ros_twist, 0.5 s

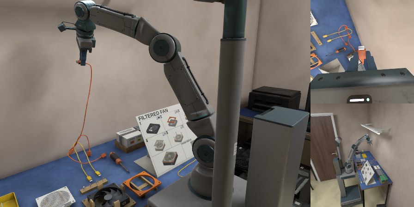R 619 201 533, 46 -1 -89, 86 -25 45, 19. Base. Camera -327 590 612, 73 -62 -28, -66 -75 -3

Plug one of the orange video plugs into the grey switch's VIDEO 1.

twist: {linear: {x: 0.000, y: 0.000, z: 0.000}, angular: {x: 0.00, y: 0.00, z: 0.00}}
gripper: {position: 0.000}
cmd_vel: {linear: {x: 0.000, y: 0.000}, angular: {z: 0.000}}
